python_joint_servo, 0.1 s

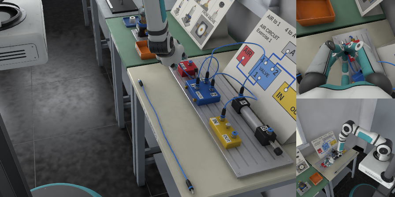R joints -12 67 102 133 40 -49, 624 241 82, 46 58 -67, 47 -80 -37, 8, tips 0 -11 142, 10 -3 142, 9 9 143, -9 10 143, -10 -4 143. Torso joints 875. Base. Camera 206 -770 771, 22 74 -64, 96 -29 0
arm.servo_j([-0.207, 1.178, 1.772, 2.313, 0.698, -0.856])
arm.gripper.move(0.008)
arm.move_thumb(0.000, -0.011, 0.142)
arm.move_index(0.010, -0.003, 0.142)
arm.move_middle(0.009, 0.009, 0.143)
arm.move_ring(-0.009, 0.010, 0.143)
arm.move_little(-0.010, -0.004, 0.143)
torso.move(0.875)
base.move(0.000, 0.000, 0.000)

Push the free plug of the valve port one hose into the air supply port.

arm.servo_j([-0.245, 1.095, 1.797, 2.276, 0.528, -0.888])
arm.gripper.move(0.023)
arm.move_thumb(0.000, 0.012, 0.124)
arm.move_index(-0.022, 0.008, 0.111)
arm.move_middle(-0.015, -0.018, 0.111)
arm.move_ring(0.015, -0.018, 0.110)
arm.move_little(0.023, 0.009, 0.110)
